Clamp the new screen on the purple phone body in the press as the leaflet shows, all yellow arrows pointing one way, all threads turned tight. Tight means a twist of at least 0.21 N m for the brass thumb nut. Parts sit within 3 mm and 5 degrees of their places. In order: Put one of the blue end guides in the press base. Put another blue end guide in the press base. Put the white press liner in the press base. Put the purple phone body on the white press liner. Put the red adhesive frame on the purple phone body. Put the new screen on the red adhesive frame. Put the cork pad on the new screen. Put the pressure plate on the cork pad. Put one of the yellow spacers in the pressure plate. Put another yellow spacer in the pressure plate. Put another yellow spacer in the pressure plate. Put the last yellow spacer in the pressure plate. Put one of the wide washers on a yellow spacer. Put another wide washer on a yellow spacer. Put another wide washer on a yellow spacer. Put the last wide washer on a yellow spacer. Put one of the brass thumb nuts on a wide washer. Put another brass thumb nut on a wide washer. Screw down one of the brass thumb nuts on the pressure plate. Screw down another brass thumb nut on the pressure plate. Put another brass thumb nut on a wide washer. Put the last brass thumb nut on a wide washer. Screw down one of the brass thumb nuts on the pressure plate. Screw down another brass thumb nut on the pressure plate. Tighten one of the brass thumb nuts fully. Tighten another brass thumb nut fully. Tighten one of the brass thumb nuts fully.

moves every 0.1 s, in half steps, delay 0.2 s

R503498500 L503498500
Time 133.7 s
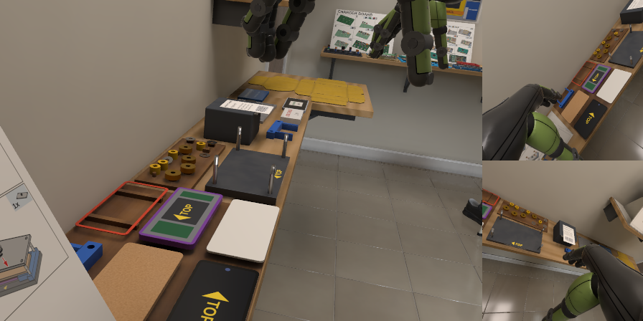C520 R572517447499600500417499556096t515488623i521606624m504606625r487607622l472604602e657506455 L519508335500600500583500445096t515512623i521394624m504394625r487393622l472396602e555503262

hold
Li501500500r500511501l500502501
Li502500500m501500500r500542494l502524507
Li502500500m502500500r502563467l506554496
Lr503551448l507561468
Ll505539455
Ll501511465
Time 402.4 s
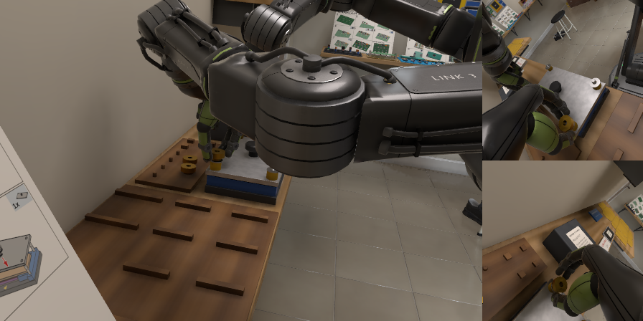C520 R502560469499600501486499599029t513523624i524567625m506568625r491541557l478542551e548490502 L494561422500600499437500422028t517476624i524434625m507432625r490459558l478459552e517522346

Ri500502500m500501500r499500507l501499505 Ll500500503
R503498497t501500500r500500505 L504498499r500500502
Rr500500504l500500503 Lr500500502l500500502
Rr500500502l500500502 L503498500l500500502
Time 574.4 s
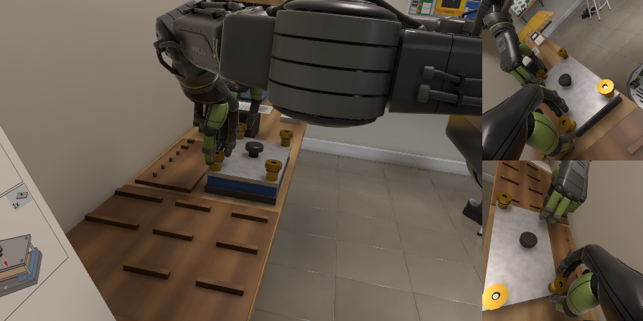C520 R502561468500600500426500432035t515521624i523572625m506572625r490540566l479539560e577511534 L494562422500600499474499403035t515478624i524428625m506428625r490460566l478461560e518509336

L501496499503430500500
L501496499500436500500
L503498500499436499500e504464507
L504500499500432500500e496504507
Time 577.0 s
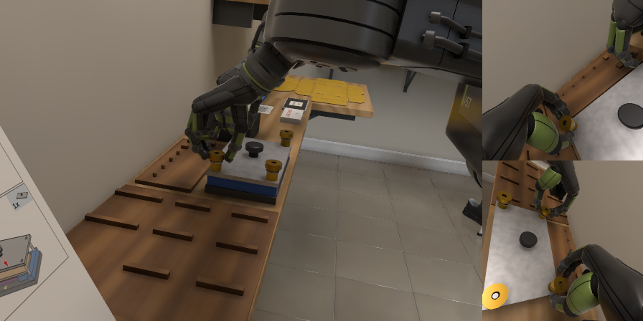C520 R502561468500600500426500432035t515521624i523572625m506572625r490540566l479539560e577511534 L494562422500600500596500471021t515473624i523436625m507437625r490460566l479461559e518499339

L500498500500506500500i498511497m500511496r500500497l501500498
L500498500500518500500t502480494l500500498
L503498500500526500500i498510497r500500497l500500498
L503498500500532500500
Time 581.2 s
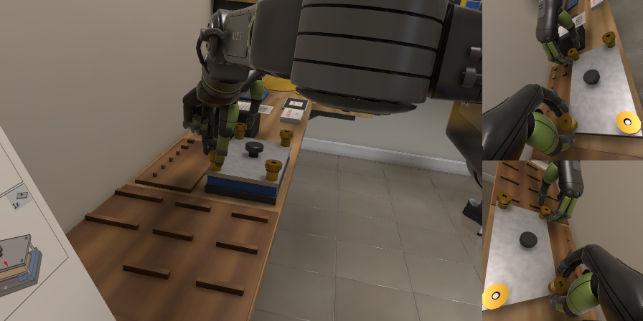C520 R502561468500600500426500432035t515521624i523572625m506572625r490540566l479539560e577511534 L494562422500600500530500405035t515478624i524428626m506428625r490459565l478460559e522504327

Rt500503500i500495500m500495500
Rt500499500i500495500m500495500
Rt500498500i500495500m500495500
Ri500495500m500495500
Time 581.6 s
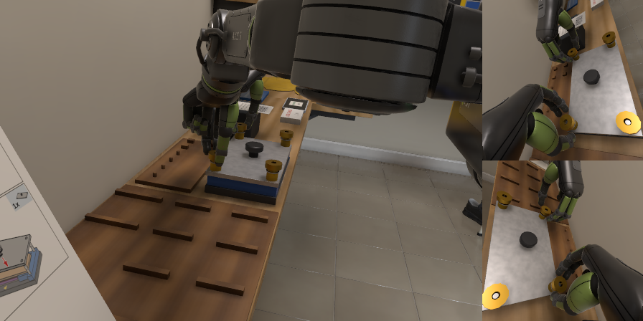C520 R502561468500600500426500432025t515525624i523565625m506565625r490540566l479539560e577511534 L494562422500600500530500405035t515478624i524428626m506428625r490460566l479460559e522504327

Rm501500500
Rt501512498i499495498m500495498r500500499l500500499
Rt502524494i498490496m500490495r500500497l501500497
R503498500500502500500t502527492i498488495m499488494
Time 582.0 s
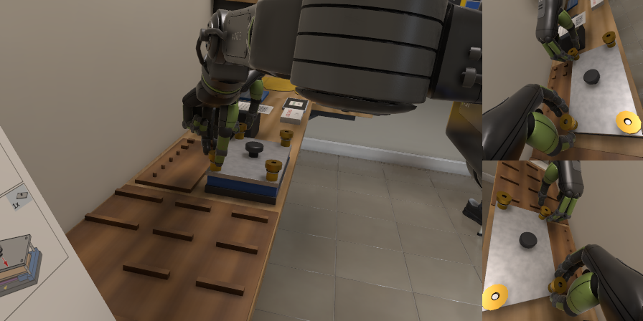C520 R502561468499600500426500432023t515523624i524561626m506562626r490540566l479539560e576511534 L494562422500600500530500405035t515478624i524428626m506428625r490460566l479460559e522504327

R501498499500514500500r500500497l501501497
R501498499500528500500t502526491i498486495m499486494r500500497l501500497
R500498500501532501500t503527491r500500497l500500498
R500498500501532501500r500500497l500500498
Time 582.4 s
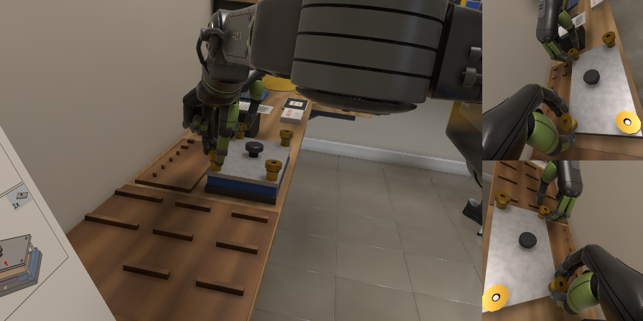C520 R502561468500600500424500435019t515527624i524560625m506561625r490540563l479539557e577511534 L494562422500600500530500405035t515478624i524428626m506428625r490460566l479460559e522504327

R500498500500534500500t504528490i497486495m499485493r500500497l500500498
R500498500500534500500t505530489m499484493l500501498
R501498501500532500500i497486494m499484492r500501498l500501498
R501498501500532500500t508530488
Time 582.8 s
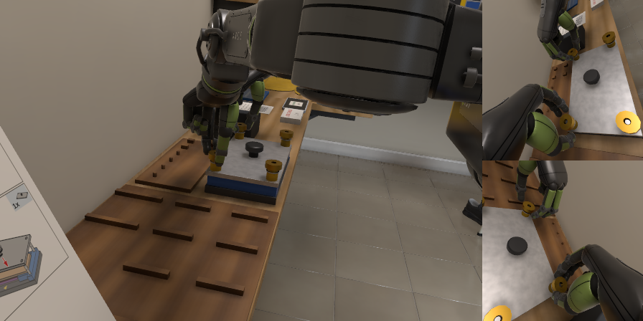C520 R502561468500600500410500456018t513527624i524559625m506561625r491540559l479539554e576510534 L494562422500600500530500405035t515478624i524428626m506428625r490460566l479460559e522504327

R501498501500532500500t508530489l500501499
R501498501500532500500r499501499
R501498501500534500500e484492490
R503498500501532501500
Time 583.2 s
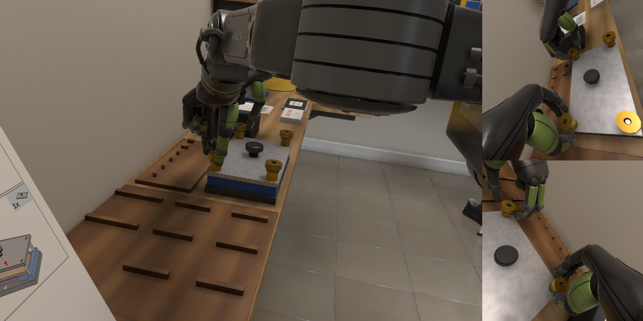C520 R502561468500600500402500478018t512527624i524559625m507561625r491540557l479541552e575510533 L494562422500600500530500405035t515478624i524428626m506428625r490460566l479460559e522504327

R503498500503524500500t509530488m498483492r500502499l500501499
R503498500501516499500
R501496501500512500500t511530489
R501496501500512500500
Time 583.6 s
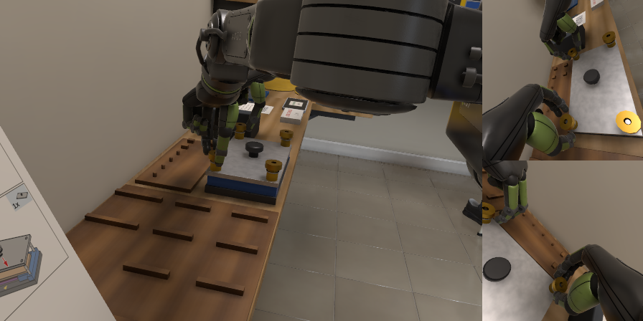C520 R502561468499600501400499500018t511527624i524558625m506561625r490542556l478541551e571509531 L494562422500600500530500405035t515478624i524428626m506428625r490460566l479460559e522504327

R501498499500512500500
R501498499500510500500
R501496499500510500500i497485494m501486493
R501496499500512500500
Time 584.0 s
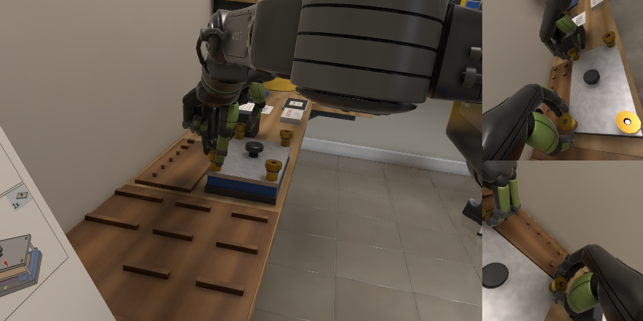C520 R502561468500600501400500509017t513527624i524559625m504560625r490543556l478542551e570509530 L494562422500600500530500405035t515478624i524428626m506428625r490460566l479460559e522504327

R501498499500512500500
R501498499500512500500
R501496499500512500500
R501496499500512500500t511530489i495485494m500485493
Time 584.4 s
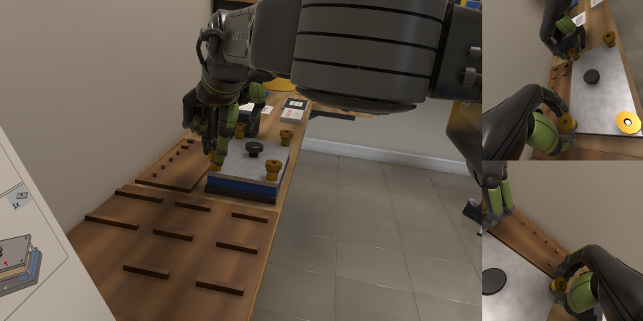C520 R502561468500600500401500516017t513527624i525559625m505560625r490543556l478542551e568509529 L494562422500600500530500405035t515478624i524428626m506428625r490460566l479460559e521504327

R501498499500512500500
R501498499500512500500
R503498500500512500500
R503498500500512500500
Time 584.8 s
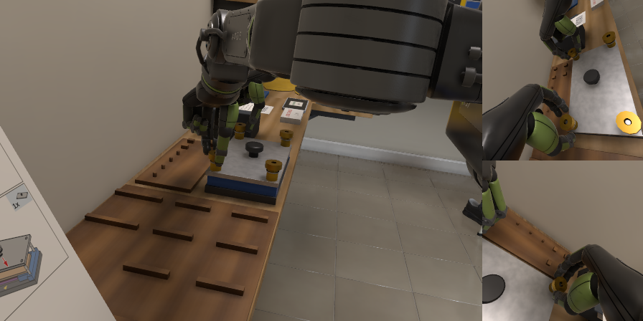C520 R502561468500600500403500524018t513527624i524559625m506560625r490543556l478542551e567509528 L494562422500600500530500405035t515478624i524428626m506428625r490460566l479460559e522504327

R501498499500498500500
hold
hold
hold
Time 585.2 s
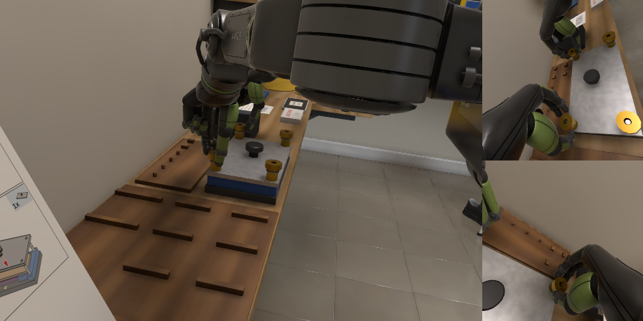C520 R502561468500600500404500528018t513527624i523559625m506560625r490543556l478542551e566510527 L494562422500600500530500405035t515478624i524428626m506428625r490460566l479460559e522504327

hold
hold
R501498499500518500500
R501498499500532500500
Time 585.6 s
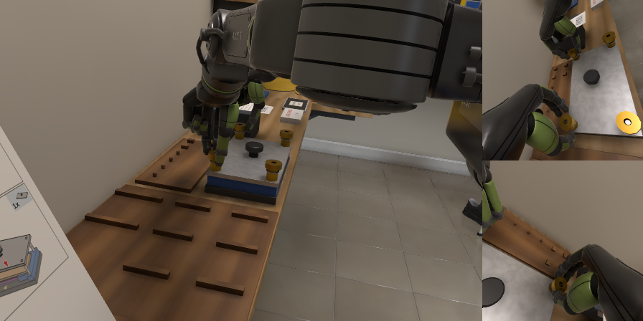C520 R502561468500600500404500527018t514527624i523560625m505560625r490543556l478542551e566510527 L494562422500600500530500405035t515478624i524428626m506428625r490460566l479460559e522504327

R501498499500524500500
hold
R503498500t511531488
hold
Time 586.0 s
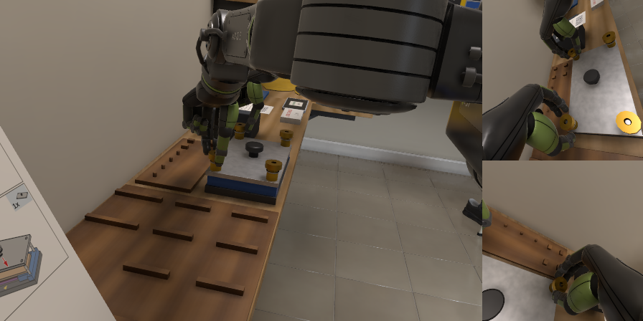C520 R502561468500600500409500540018t514527624i523559625m506560625r490543556l478542551e564510525 L494562422500600500530500405035t515478624i524428626m506428625r490460566l479460559e522504327

hold
hold
hold
R501498499500516500500
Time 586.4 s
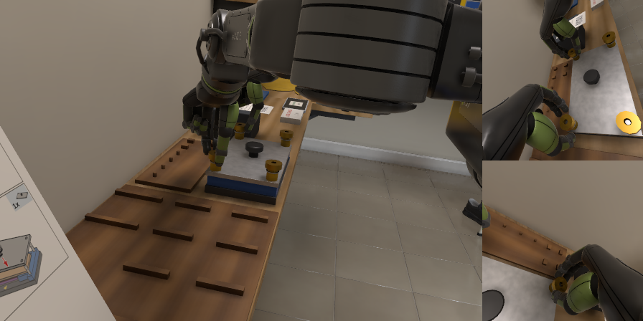C520 R502561468500600500409500541018t515527624i523560625m506560625r490543556l478542551e563510525 L494562422500600500530500405035t515478624i524428626m506428625r490460566l479460559e522504327

R501498499500526500500
R501498499503520500500
hold
R503498500500504500500
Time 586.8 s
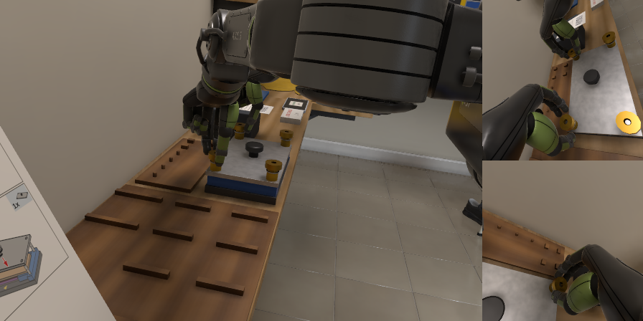C520 R502561468500600500413500549018t515527624i523559625m506560625r490543556l478542551e562510523 L494562422500600500530500405035t515478624i524428626m506428625r490460566l479460559e522504327

hold
R503498500500504500500
R503498500500518500500
R501498499500530500500
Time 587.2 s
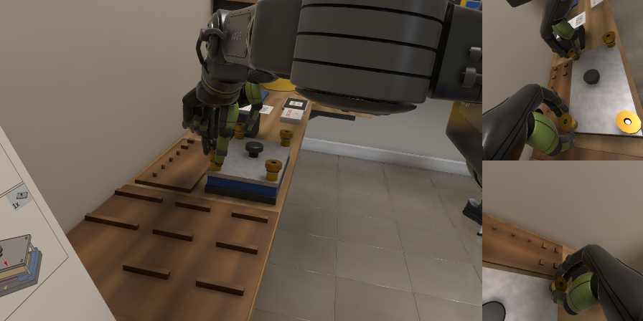C520 R502561468500600500415499552018t515527624i523560625m506560625r490543556l478542551e561510523 L494562422500600500530500405035t515478624i524428626m506428625r490460566l479460559e522504327

R501498499500522500500e483498483
hold
R503498500500504500500
hold
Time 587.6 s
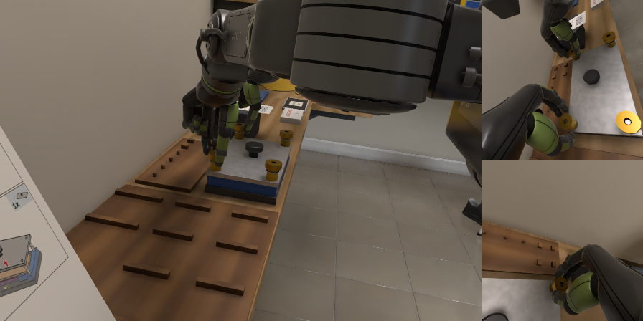C520 R502561468500600500422499563018t514527624i523559625m506561625r490543556l478542551e558510520 L494562422500600500530500405035t515478624i524428626m506428625r490460566l479460559e522504327

hold
R503498500500512500500
R501498499500520500500
R501498499500516500500
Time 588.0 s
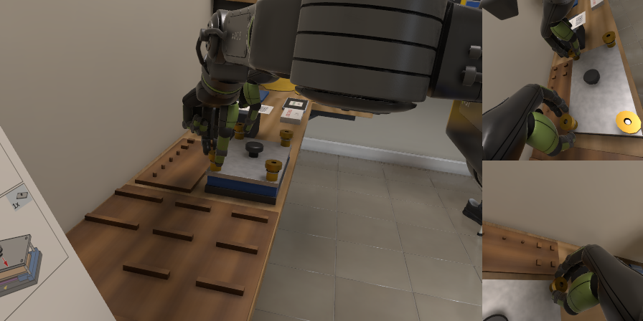C520 R502561468500600500423499564018t514527624i523559625m506561625r490543556l478542551e558510520 L494562422500600500530500405035t515478624i524428626m506428625r490460566l479460559e521504327

R501498499500508500500
hold
hold
hold
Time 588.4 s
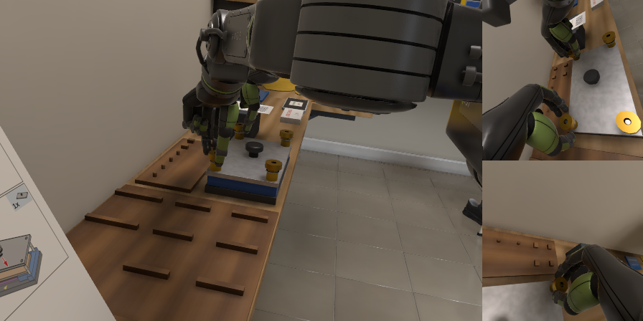C520 R502561468500600500429499571018t514527624i523559625m506561625r490543556l478542551e556511518 L494562422500600500530500405035t515478624i524428626m506428625r490460566l479460559e521504327

R503498500500504500500t506516495i499492497m500491496
R503498500500508500500t499500500i500499500m500499500
R501498499500512500500t500498500i500502500m500502500e493492490 Le500502500
R501498499500516500500t501496500i500504500m500504500e488486486
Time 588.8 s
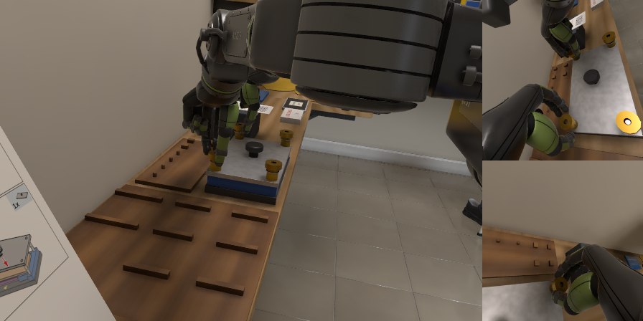C520 R502561468500600500430499571018t514527624i524559625m506561626r490543556l478542551e556511518 L494562422500600500530500405035t515478624i524428626m506428625r490460566l479460559e522504327

R504498499500520500500t502492500i500512500m500510500r500499502l500499501e488482486
R503498500500520500500t502493500i500513499m501511499r500497503l501497503e487476482
R501500499500520500500t501498500i499509499m501507499r500498506l500499504e488476483
R501496499500520500500t501502500i500502500m501501500r500499504l500499503
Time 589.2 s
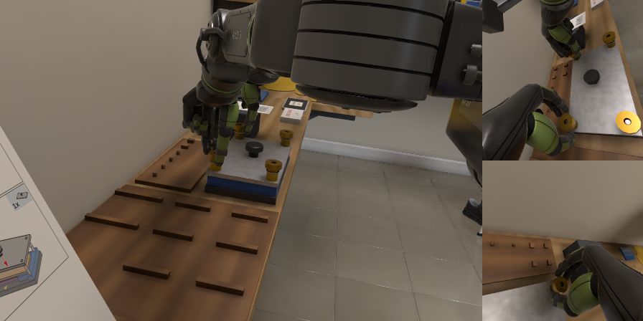C520 R502561468500600500440500580033t514521624i524567625m505569626r490542557l478541551e553507514 L494562422500600500530500405035t515478624i524428626m506428625r490460566l479460559e522503327

R503496500500516500500l501499506e491484486
R501498501500512500500r500500502
Rr500500502
Rr500500502
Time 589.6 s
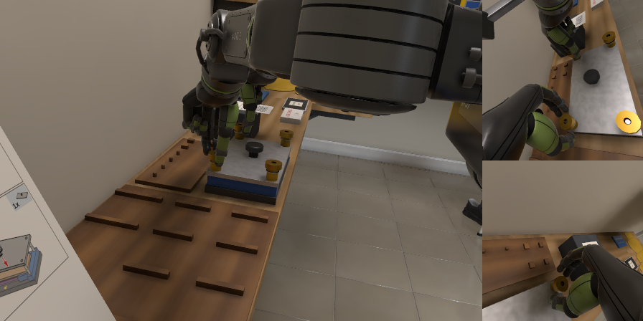C520 R502561468500600500450500587037t515521624i524573625m507573625r490540561l478540556e552504512 L494562422500600500530500405035t515478624i524428626m506428625r490460566l479460559e522504327

Rr500500502
Rr500500502
Rr500500502
hold
R503498500500498500500
R504496501500492500500e504488504
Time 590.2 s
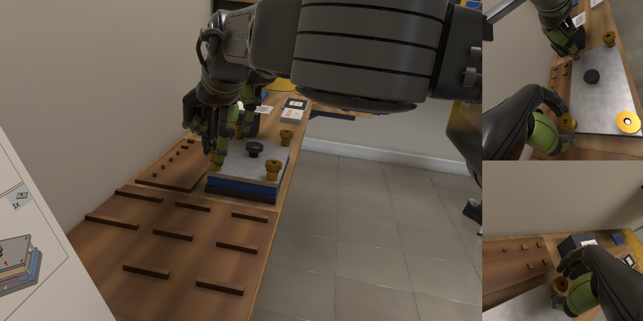C520 R502561468500600500452500588036t515521624i524572625m507572626r490540565l479539559e551503512 L494562422500600500530500405035t515478624i524428626m506428625r490460566l479460559e522504327

R504496501500470500500e517466517
R503498500500436500500
R501498499500408500500
R501498499499396501500
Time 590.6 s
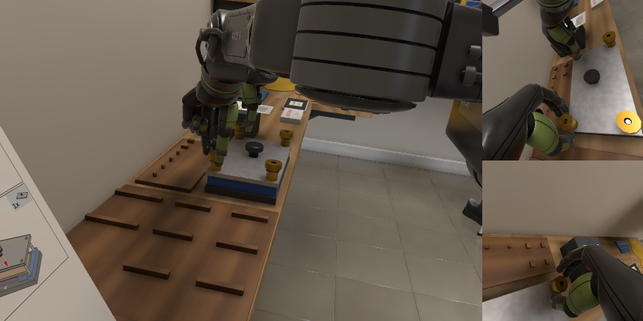C520 R502561468500600500438500579036t515521624i524572625m507572626r490540566l479539559e553500513 L494562421500600500530500405035t515478624i524428626m506428625r490460566l479460559e522503327

R503498500499394501500
R503498500500396500500
R501496499499402501500
R501496499497412500500e544500529
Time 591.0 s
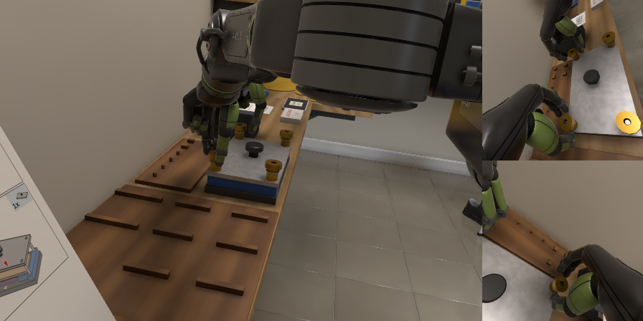C520 R503561468500600501401500514036t515521624i524572625m507572626r490540566l479539559e566501527 L494562422500600500530500405035t515478624i524428626m506428625r490460566l479460559e522504327

R500496500497420500500
R499496499497444503500
R499496499497470503500
R501498499500488500500
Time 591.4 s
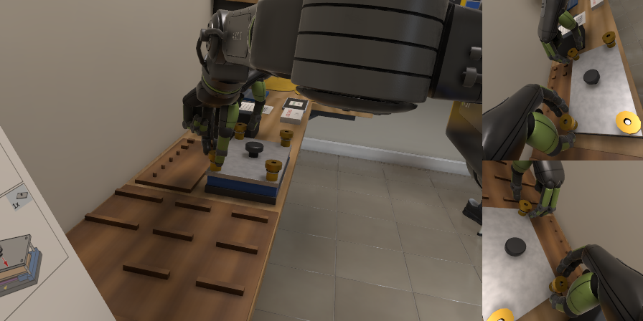C520 R503561468500600501412500453036t515521624i524572625m507572626r490540566l479539559e576502533 L494562422500600500530500405035t515478624i524428626m506428625r490460566l479460559e522504327

hold
hold
Rt500503500i500497500m500496499
Rt500504500i500495500m500494499
Rm500495500
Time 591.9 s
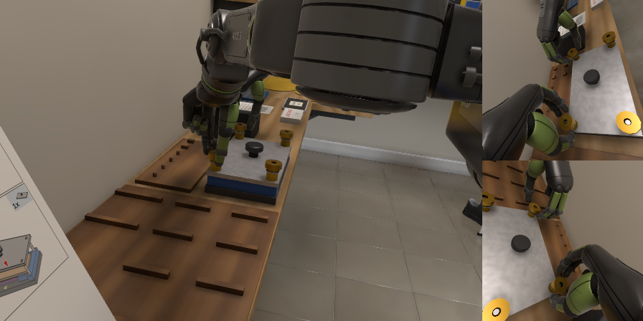C520 R502561468500600500416500446036t515521624i524572625m507572626r490540566l479539559e576502534 L494562422500600500530500405035t515478624i524428626m506428625r490460566l479460559e522504327

Rt500500501i500495500m500496500
Rt500498500i500495500m500496500
Ri500495500m500495500
Ri500495500m500496500
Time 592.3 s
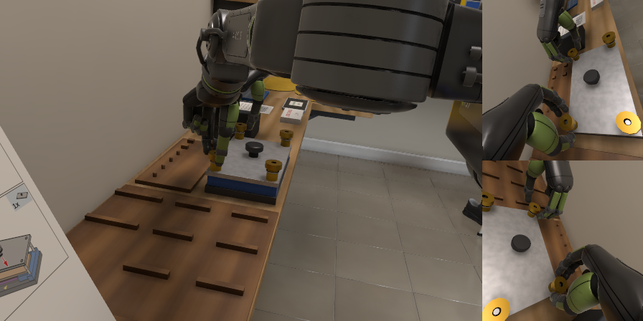C520 R502561468500600500416500446028t515523625i524566625m507566625r490540566l479539559e576502534 L494562422500600500530500405035t515478624i524428626m506428625r490460566l479460559e522504327

Ri500495500m500495500
Ri500495500m499500500
Rt500503500i499499500m500499500
R503498500t501512498i498495498m500495498r500500499l500500499
Rt502522495i498491496m500490496r500500497l500500497
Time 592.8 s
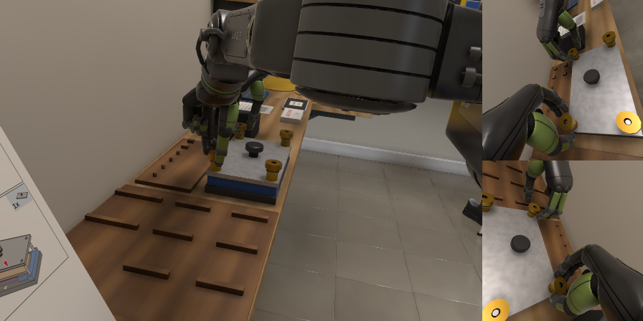C520 R502561468499600500416500446024t515522624i524560626m506562625r490540566l479539559e576502534 L494562422500600500530500405035t515478624i524428626m506428625r490460566l479460559e522504327

Rt502522494i498489496m499490495l501500497
R503498500500510500500t502522494i498488496m499488495r500500497
R501498499500524500500r500500497l501501497
R501498499500532500500
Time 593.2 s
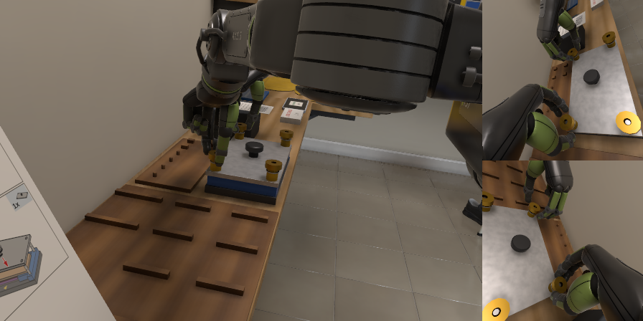C520 R502561468500600500415500447020t515526624i524560625m506560625r490540563l479539557e576502534 L494562422500600500530500405035t515478624i524428626m506428625r490460566l479460559e522504327

R501498501500534500500t503523493i498488496r500500497l500500498
R501498501500534500500t504525492m499487494r500500497l500500498
R501498501500532500500t506527491i498487495m499485493
R501498501501532501500t507530489i498486494m499483491r500501498l500501498
